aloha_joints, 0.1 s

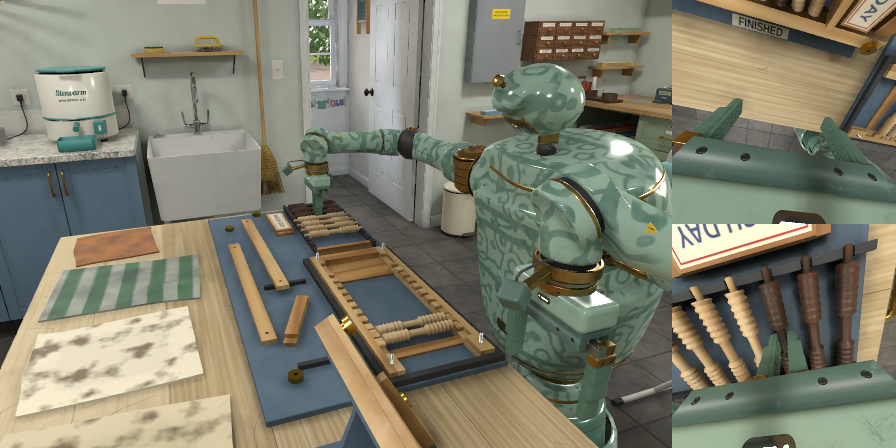R joints 94 93 -78 92 -128 114 -39, 403 -590 914, 0 -1 -100, 0 -100 1, 11. L joints 126 76 -87 115 162 -142 98, 414 378 1040, 0 0 -100, 0 -100 0, 110. Torso joints 223. Base. Camera 803 748 1420, -30 -88 -37, -94 33 -1
[2.197, 1.328, -1.513, 2.009, 2.833, -2.484, 1.707, 1.00, 1.647, 1.622, -1.353, 1.606, -2.228, 1.998, -0.675, 0.10, 0.223, 0.000, 0.000, 0.000]

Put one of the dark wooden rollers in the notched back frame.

[2.197, 1.328, -1.513, 2.009, 2.833, -2.484, 1.707, 1.00, 1.649, 1.620, -1.346, 1.604, -2.236, 2.011, -0.682, 0.00, 0.223, 0.000, 0.000, 0.000]
